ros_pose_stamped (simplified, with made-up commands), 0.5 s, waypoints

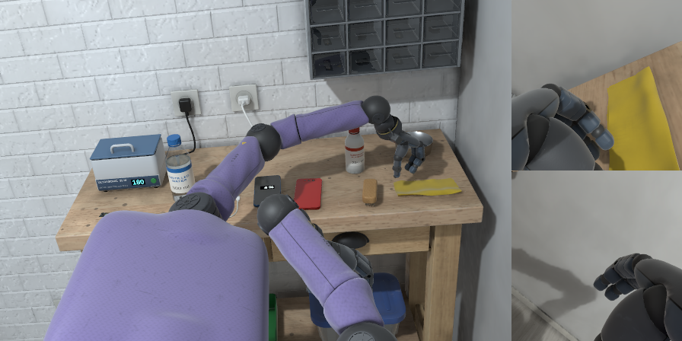R 410 58 128, 0 0 -100, 100 0 0, 83, tips 17 -11 104, 26 92 107, 7 92 107. L 636 579 56, -5 -7 -100, -89 -45 8, 34, tips 27 1 106, 26 -48 107, 7 -48 107. Camera 356 -773 864, -8 86 -50, 99 3 -11
right_pose: {position: {x: 0.4096, y: 0.0576, z: 0.1281}, orientation: {x: 0.707, y: 0.707, z: -0.002, w: 0.000}}
right_gripper: {position: 0.0826}
right_thumb: {thumb_x: 0.0167, thumb_y: -0.0108, thumb_z: 0.1042}
right_index: {index_x: 0.0263, index_y: 0.0918, index_z: 0.1066}
right_middle: {middle_x: 0.0072, middle_y: 0.0918, middle_z: 0.1066}
left_pose: {position: {x: 0.6360, y: 0.5791, z: 0.0559}, orientation: {x: 0.851, y: -0.523, z: -0.004, w: 0.043}}
left_gripper: {position: 0.0342}
left_thumb: {thumb_x: 0.0268, thumb_y: 0.0014, thumb_z: 0.1057}
left_index: {index_x: 0.0263, index_y: -0.0484, index_z: 0.1068}
left_middle: {middle_x: 0.0072, middle_y: -0.0484, middle_z: 0.1068}

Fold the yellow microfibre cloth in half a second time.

right_pose: {position: {x: 0.4096, y: 0.0576, z: 0.1280}, orientation: {x: 0.707, y: 0.707, z: -0.002, w: 0.000}}
left_pose: {position: {x: 0.6222, y: 0.5689, z: 0.0548}, orientation: {x: 0.709, y: -0.704, z: -0.023, w: 0.024}}
left_gripper: {position: 0.0339}
left_thumb: {thumb_x: 0.0267, thumb_y: 0.0018, thumb_z: 0.1059}
left_index: {index_x: 0.0263, index_y: -0.0482, index_z: 0.1067}
left_middle: {middle_x: 0.0072, middle_y: -0.0482, middle_z: 0.1067}
